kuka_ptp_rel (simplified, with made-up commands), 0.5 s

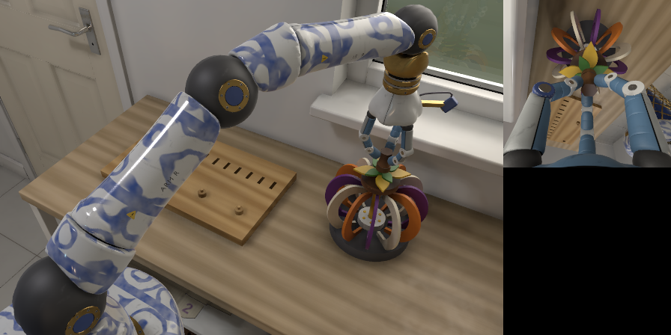R joints 12 52 -31 47 24 85 151, 617 -250 230, 1 -1 -100, -100 9 -1, 19, tips 0 -15 147, 18 10 147, -14 8 147. Torso joints 572. Base. Camera -85 -388 816, 62 39 -68, 52 -86 -2

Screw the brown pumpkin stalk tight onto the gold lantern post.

PTP_REL {A1 2.35, A2 -1.04, A3 6.18, A4 0.33, A5 -4.99, A6 -1.01, A7 -34.11}
GRIP(32.2)
SET_thumb({thumb_x 0.0, thumb_y -8.5, thumb_z -0.3})
SET_index({index_x 4.1, index_y 3.3, index_z 0.4})
SET_middle({middle_x -6.2, middle_y 3.9, middle_z -0.5})
